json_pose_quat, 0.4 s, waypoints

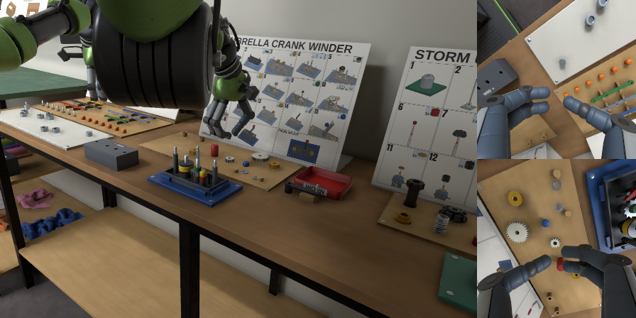R 541 8 70, 0 0 -100, -97 25 0, 14, tips 0 -16 130, 12 15 131, -12 15 130. L 460 377 109, 0 0 -100, 62 79 0, 17, tips 0 18 129, 12 -17 131, -12 -17 131. Base. Camera -50 -405 302, 78 51 -37, 56 -82 5
{"right": {"position": [0.541, 0.008, 0.070], "rotation": [0.002, 0.612, -0.791, 0.000], "gripper": 0.014, "thumb": [0.000, -0.016, 0.130], "index": [0.012, 0.015, 0.131], "middle": [-0.012, 0.015, 0.130]}, "left": {"position": [0.460, 0.377, 0.109], "rotation": [0.001, -0.328, -0.945, 0.002], "gripper": 0.017, "thumb": [0.000, 0.018, 0.129], "index": [0.012, -0.017, 0.131], "middle": [-0.012, -0.017, 0.131]}, "base": [0.000, 0.000, 0.000]}

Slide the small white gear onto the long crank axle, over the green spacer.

{"right": {"position": [0.545, 0.010, 0.043], "rotation": [-0.001, 0.569, -0.822, 0.001], "gripper": 0.013, "middle": [-0.012, 0.016, 0.130]}, "left": {"gripper": 0.016, "index": [0.012, -0.017, 0.130]}}
